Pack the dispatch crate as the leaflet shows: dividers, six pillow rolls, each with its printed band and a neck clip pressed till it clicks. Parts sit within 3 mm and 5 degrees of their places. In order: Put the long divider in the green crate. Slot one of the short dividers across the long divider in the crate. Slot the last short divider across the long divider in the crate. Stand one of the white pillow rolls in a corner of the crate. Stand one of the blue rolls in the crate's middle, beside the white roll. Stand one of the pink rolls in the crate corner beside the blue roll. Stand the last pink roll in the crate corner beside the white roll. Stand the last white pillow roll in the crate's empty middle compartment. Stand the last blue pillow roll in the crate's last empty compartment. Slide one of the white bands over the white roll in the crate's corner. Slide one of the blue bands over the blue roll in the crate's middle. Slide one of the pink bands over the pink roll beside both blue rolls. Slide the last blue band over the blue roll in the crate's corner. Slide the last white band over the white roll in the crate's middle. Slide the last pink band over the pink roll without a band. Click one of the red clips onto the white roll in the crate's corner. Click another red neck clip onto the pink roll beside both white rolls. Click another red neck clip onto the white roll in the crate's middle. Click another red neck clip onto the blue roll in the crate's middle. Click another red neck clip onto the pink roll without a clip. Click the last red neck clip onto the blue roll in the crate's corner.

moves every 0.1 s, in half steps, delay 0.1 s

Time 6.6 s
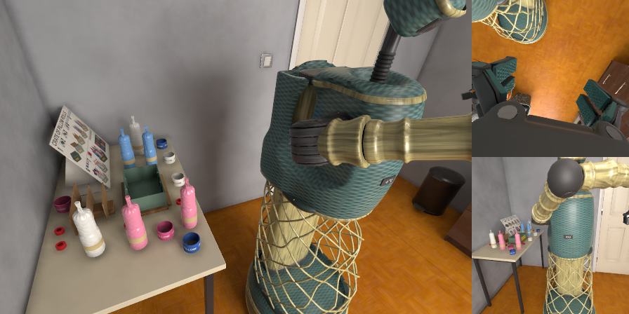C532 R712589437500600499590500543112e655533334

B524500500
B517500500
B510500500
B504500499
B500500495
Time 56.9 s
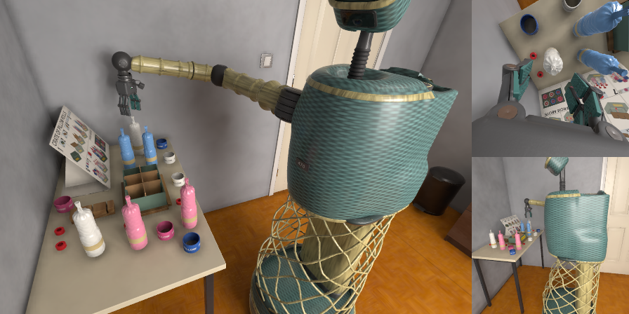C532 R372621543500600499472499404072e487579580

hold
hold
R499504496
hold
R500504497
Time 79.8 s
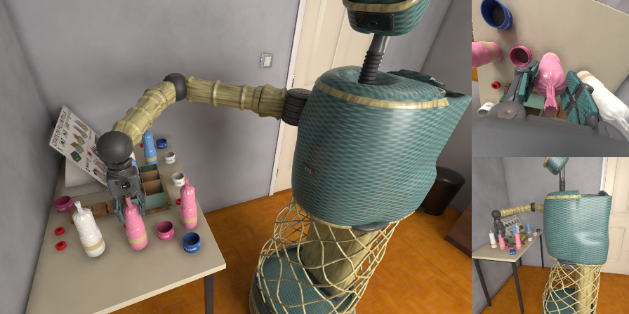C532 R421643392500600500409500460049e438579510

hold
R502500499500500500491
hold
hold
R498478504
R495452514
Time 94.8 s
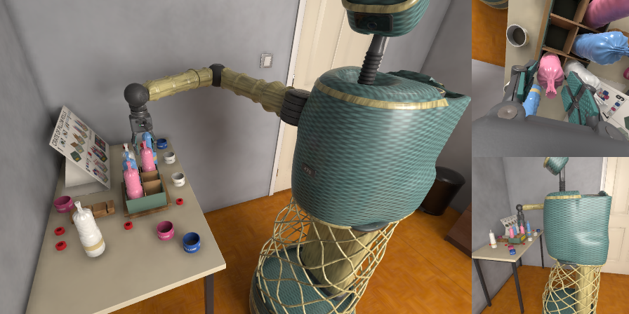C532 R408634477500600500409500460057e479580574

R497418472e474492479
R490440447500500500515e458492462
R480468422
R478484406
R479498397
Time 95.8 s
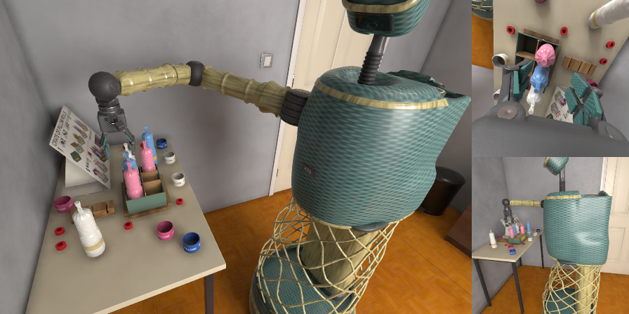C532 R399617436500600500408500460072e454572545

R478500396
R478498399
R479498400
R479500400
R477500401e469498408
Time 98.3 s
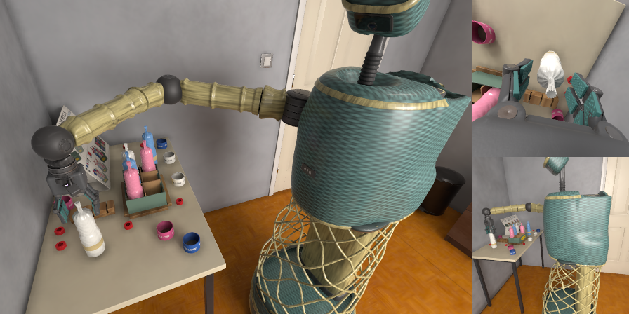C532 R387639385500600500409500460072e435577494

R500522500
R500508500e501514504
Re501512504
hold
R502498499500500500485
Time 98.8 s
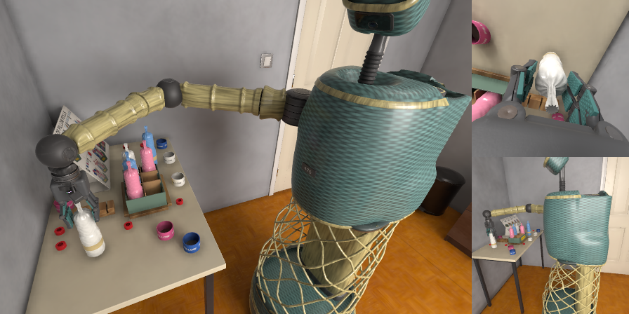C532 R387643385500600500409500460058e435581494

hold
hold
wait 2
R500498500500500500490
hold
hold
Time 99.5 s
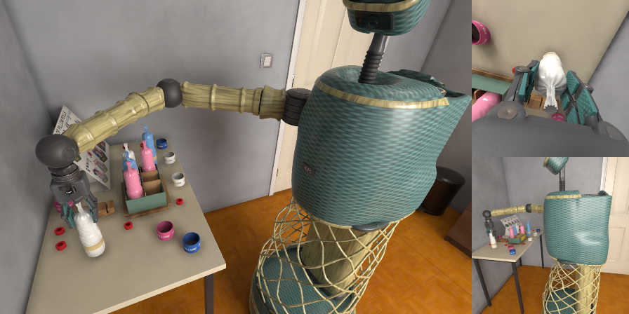C532 R387643385500600500409500460050e435581494

hold
R508474501
R521448504
R544434512
R569436521
R582446531
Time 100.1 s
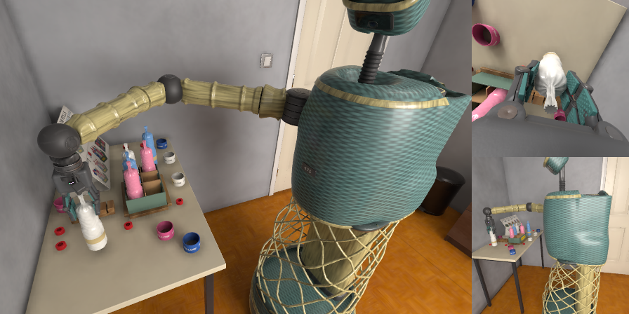C532 R392634386500600500409500460050e436576498

R589460538e515486556
R590470545e519494564
R587476554e521498567
R580478565
R572482574
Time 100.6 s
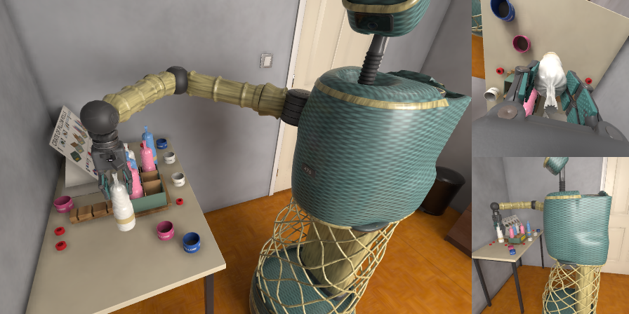C532 R415623398499600500409499460050e440572515

R557484585
R542484594
R524484600
R508484602502500499500e551510587
R492484602e552516581
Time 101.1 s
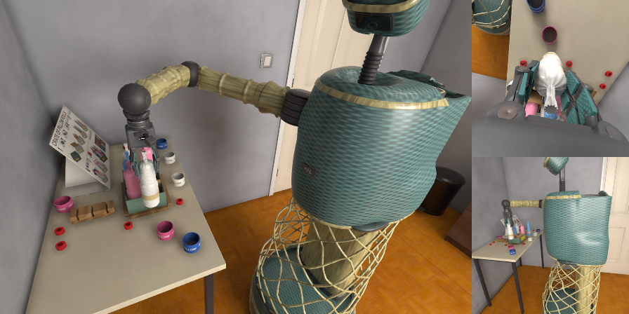C532 R429619422500600499409499460050e451571539

R479486601
R467486598
R461488593
R460494583
R464500568
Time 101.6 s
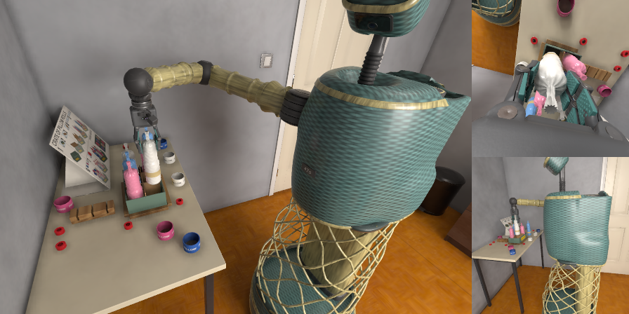C532 R422615449500600499409500459050e465574560

R474506545
R485508524
hold
R500500500
hold
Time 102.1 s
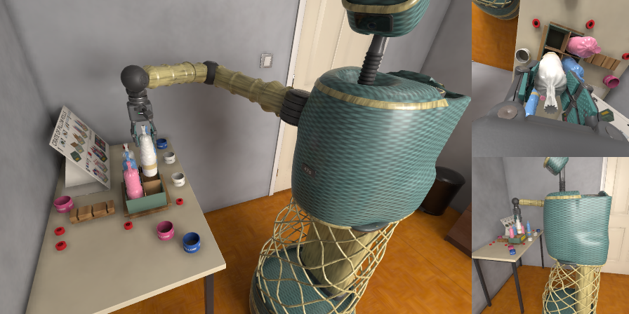C532 R416616460500600500409500460050e470575565

hold
hold
hold
R500498497
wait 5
R501498502
hold
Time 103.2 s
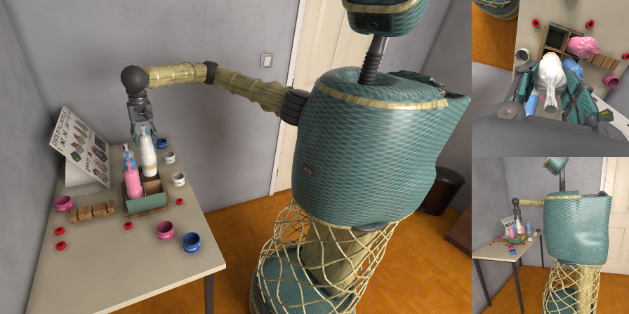C532 R416616460500600500409500460050e470575565

hold
hold
R500516503
R499536506
R499550506
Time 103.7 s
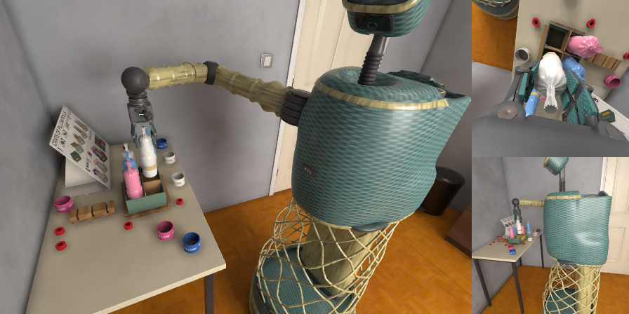C532 R415619461500600500409500460050e471576566

R500558500
R500564497
R502566499
R503556500e502518503
R500544500
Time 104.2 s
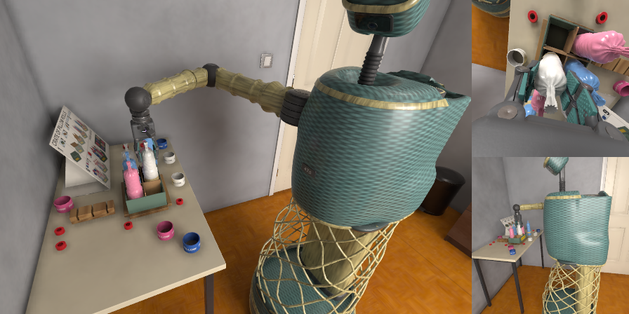C532 R415636461500600500409501459050e472579567

R502530499
R502516499
R502508499
hold
hold
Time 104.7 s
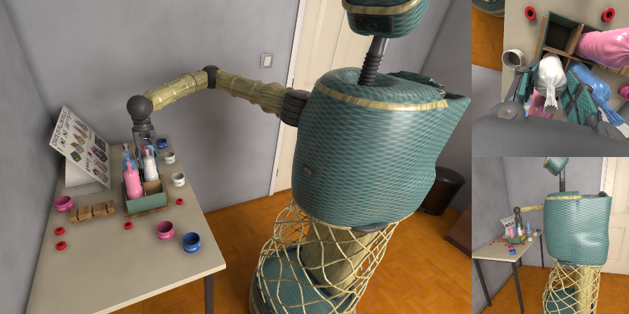C532 R415642461500600500409500459050e472581567

R502502499500500500514
R502502499500500500507
hold
hold
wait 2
R500472500
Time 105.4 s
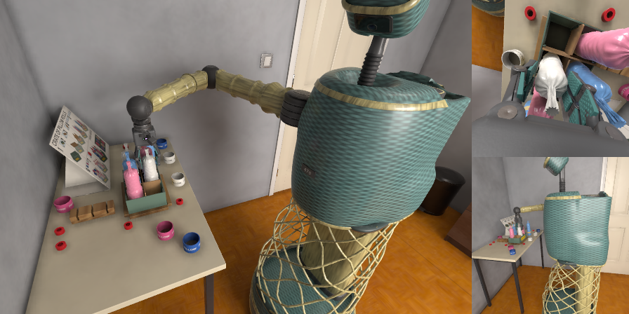C532 R415643461500600500409500459057e472581567

R501442502
R499418508
R496406521
R487414545
R480432566500500500515
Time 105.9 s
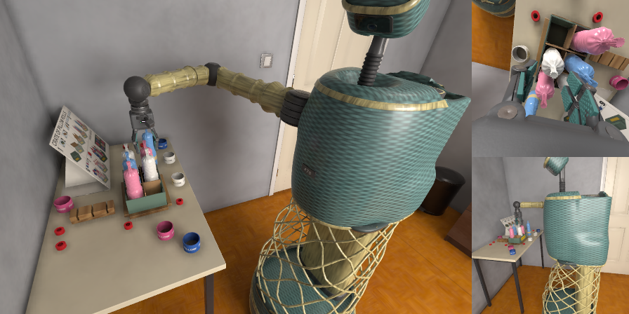C532 R414624465500600500409500459057e473578568

R474454585
R471476593
R470492596
R470502599
R469508602
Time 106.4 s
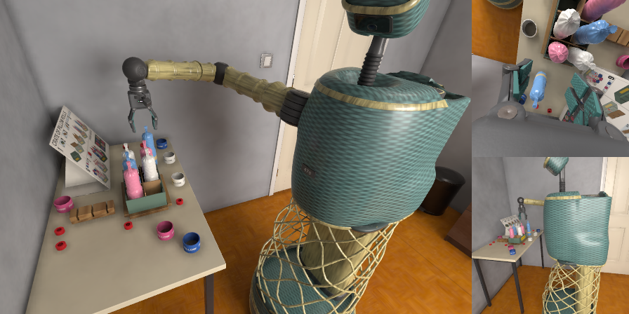C532 R406615489501600499409500459072e483579577

R471512597
R474514585
R478516570
R487518545
R494516522
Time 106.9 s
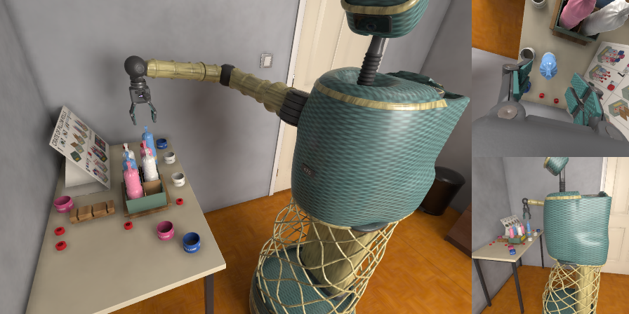C532 R399620513501600499409500460072e492582584

R499508506
hold
hold
R506494491501500502500
hold
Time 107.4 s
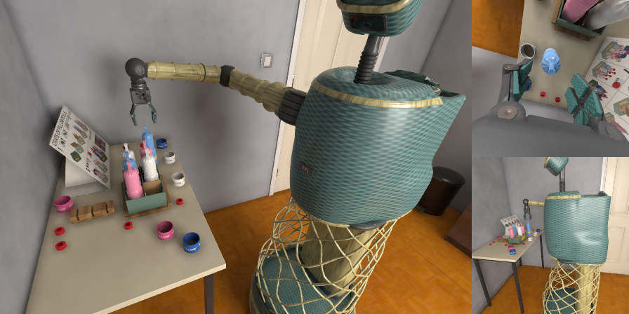C532 R398622516500600499409500460072e494582584

R504498492
R501500492
hold
hold
R502500499
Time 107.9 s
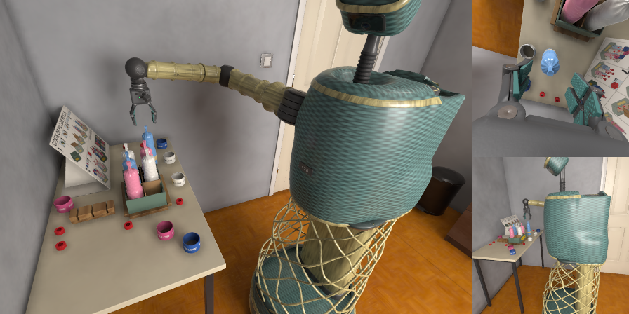C532 R398621515500600500409500459072e493582584

R503512500
R503532498
R504554495
R502570496e509502506
R500574500e509500506
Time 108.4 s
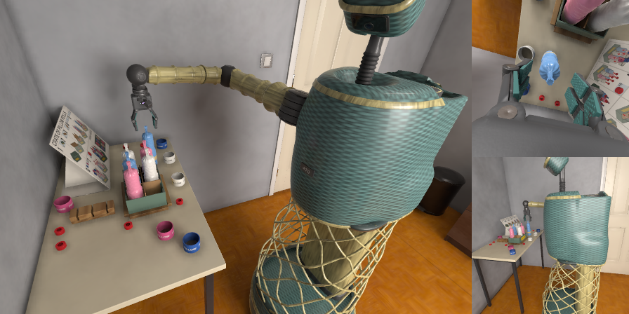C532 R399629513500600500409500459072e494583585

R500566503
R501550504500500500486
R500532503
R498516501
hold
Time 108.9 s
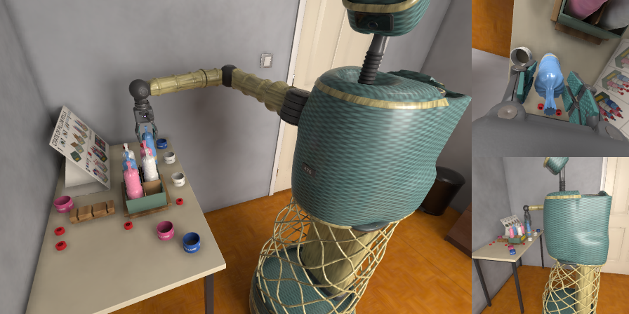C532 R399643513500600500409501459058e495583585

hold
R502498499500500500485
hold
hold
hold
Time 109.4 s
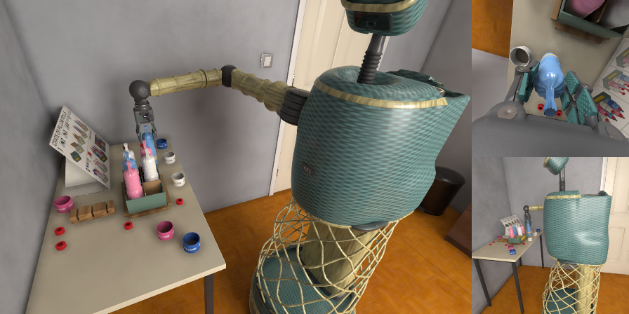C532 R399644514501600500409500459050e495583585

hold
R502498496501500502490
hold
hold
hold
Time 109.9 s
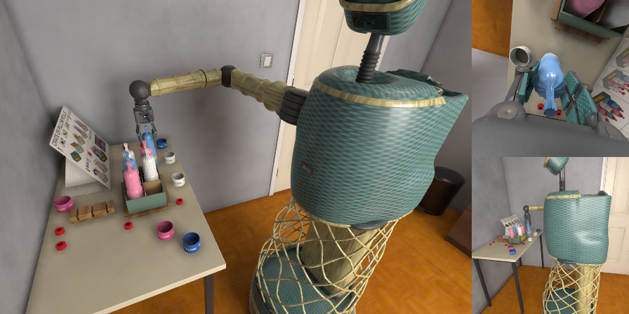C532 R399644514500600500409500459049e495583585

hold
R502498496
hold
R502498496
hold
hold
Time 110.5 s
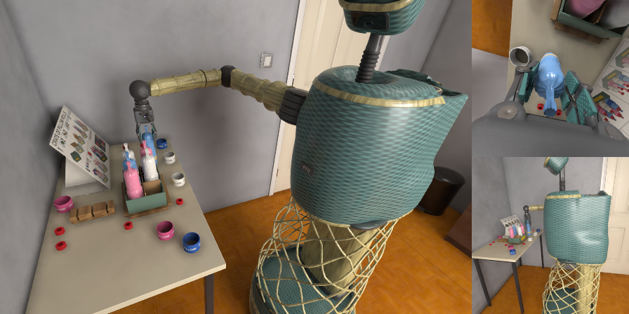C532 R399643513500600500409500459049e494583585

hold
R512474496
R524448492
R546434485
R566432477
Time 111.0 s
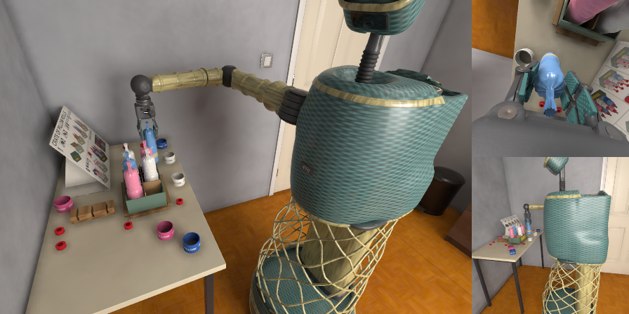C532 R402636512499600500409500460049e496583586

R577432469
R581436461
R580442454
R579446449
R573448441
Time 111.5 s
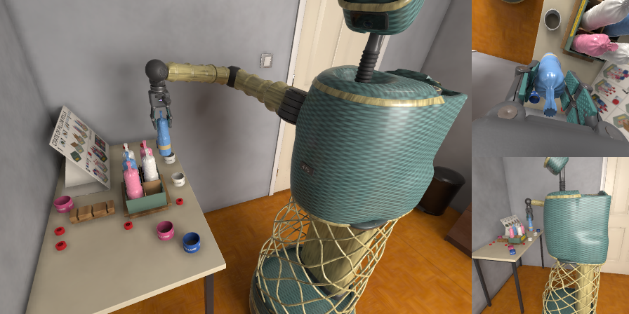C532 R423618503499600501409499459049e502584589

R565450433
R550452424
R535452418
R517452414
R500450412
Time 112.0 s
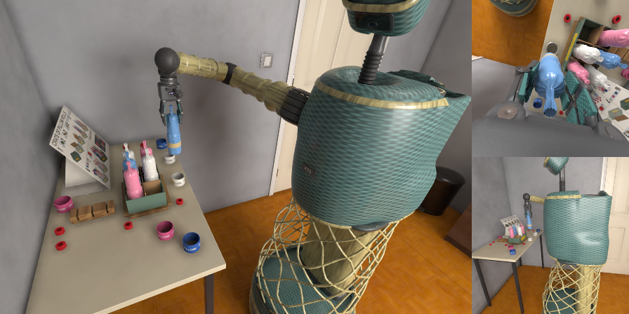C532 R438604483499600501409499459049e494580585

R485452411
R475454408e415480432
R465458406
R455464396497500500500
R450494405
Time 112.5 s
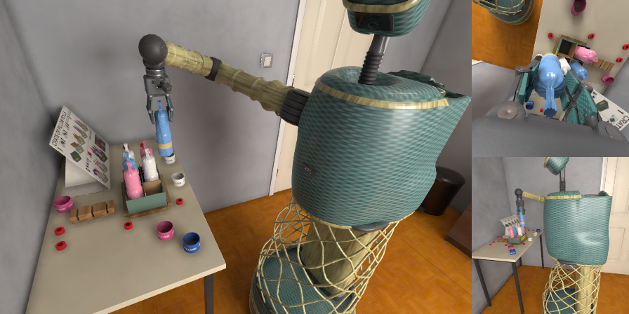C532 R432591458500600500409500459049e473571568

R454526430
R469560456
R483588475e490524490
R493592490e500532503
R499580498
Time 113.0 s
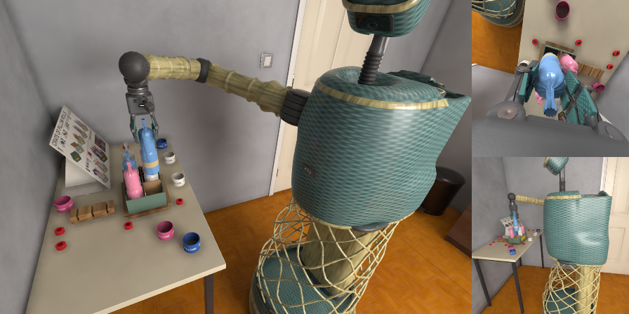C532 R423605444500600500409500460049e461571554

R502556503
R503532500
R503514500
R501504502
hold
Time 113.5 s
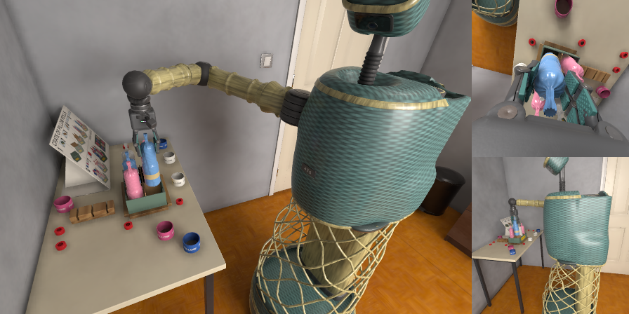C532 R423617444500600500409500460049e462575556

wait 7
R500500500
hold
hold
hold
R503516498
R502536496
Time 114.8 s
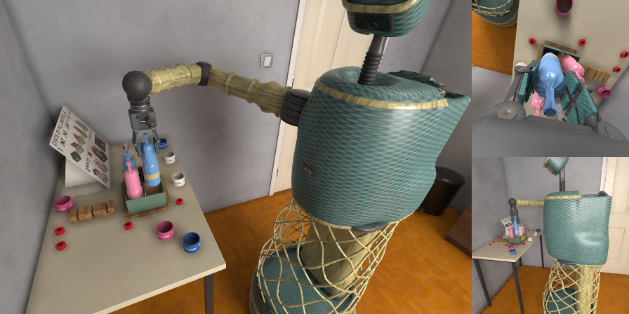C532 R422617444500600500409500460049e463575556

R500550497
R499556498
R500564500
R502566499
R502556499
